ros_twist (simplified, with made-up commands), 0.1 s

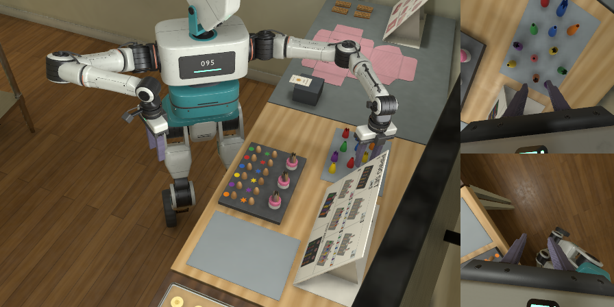R 381 -220 176, 0 0 -100, -94 -34 0, 57. L 509 502 102, -1 0 -100, -5 100 0, 50. Base. Camera 1446 -227 1223, -68 17 -71, 22 98 2

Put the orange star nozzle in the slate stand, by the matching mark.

right_twist: {linear: {x: 0.000, y: 0.000, z: 0.000}, angular: {x: 0.00, y: 0.00, z: 0.00}}
right_gripper: {position: 0.057}
left_twist: {linear: {x: 0.005, y: 0.006, z: -0.100}, angular: {x: 0.00, y: 0.03, z: 0.02}}
left_gripper: {position: 0.042}
cmd_vel: {linear: {x: 0.000, y: 0.000}, angular: {z: 0.00}}
